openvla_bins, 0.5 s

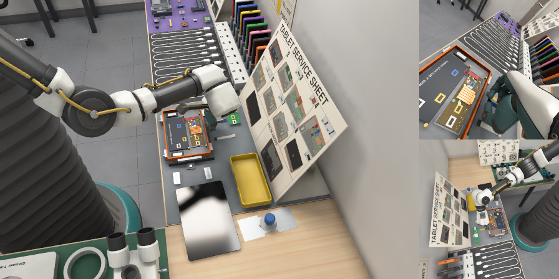R 2 -48 1016, 1 64 77, -18 -76 63, 2, tips 17 34 106, 18 57 108, 7 45 63, -10 42 56, -22 42 51. Base. Camera 1541, -2 -64 -77

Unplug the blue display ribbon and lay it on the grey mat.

134 144 148 128 130 129 0 128 125 130 127 132 130 128 128 128 128 128 128 128 128 128 128 128 128
